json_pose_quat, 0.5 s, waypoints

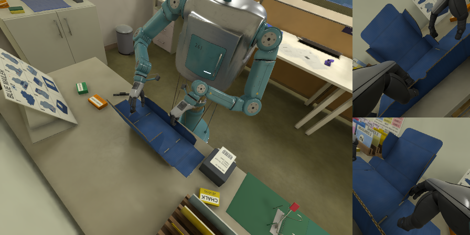R 478 -148 58, 19 30 -94, 96 12 23, 66, tips 15 6 124, 21 88 125, 4 87 125. L 427 52 57, 9 -2 -100, -98 15 -9, 0, tips 15 -35 123, 21 -46 124, 5 -47 123. Base. Camera 902 276 728, -58 -27 -77, -56 81 15
{"right": {"position": [0.478, -0.148, 0.058], "rotation": [0.025, -0.638, -0.749, -0.177], "gripper": 0.066, "thumb": [0.015, 0.006, 0.124], "index": [0.021, 0.088, 0.125], "middle": [0.004, 0.087, 0.125]}, "left": {"position": [0.427, 0.052, 0.057], "rotation": [0.028, -0.651, 0.758, -0.037], "gripper": 0.000, "thumb": [0.015, -0.035, 0.123], "index": [0.021, -0.046, 0.124], "middle": [0.005, -0.047, 0.123]}, "base": [0.000, 0.000, 0.000]}

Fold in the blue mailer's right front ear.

{"right": {"position": [0.434, -0.187, 0.112], "rotation": [0.094, -0.641, -0.752, -0.121]}, "left": {"position": [0.426, 0.053, 0.045], "rotation": [0.027, -0.651, 0.758, -0.031], "thumb": [0.020, -0.069, 0.105], "index": [0.018, -0.023, 0.111], "middle": [0.005, -0.037, 0.117]}, "base": [0.001, 0.000, 0.000]}
